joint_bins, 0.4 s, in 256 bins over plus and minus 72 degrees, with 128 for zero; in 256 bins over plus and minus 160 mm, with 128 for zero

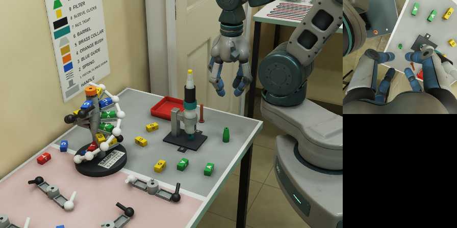R joints 71 -26 -35 146 0 69 13, 226 -266 185, 0 0 -100, 54 -84 -1, 42, tips 0 -30 157, 31 0 157, 0 30 157, -31 0 157. Torso joints 549. Base. Camera 563 723 727, -14 -84 -52, -98 19 -3

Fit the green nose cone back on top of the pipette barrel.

157 79 149 127 128 108 91 66 128 128 128 128 128 128 128 128 128 128 128 128 128 128 128 128
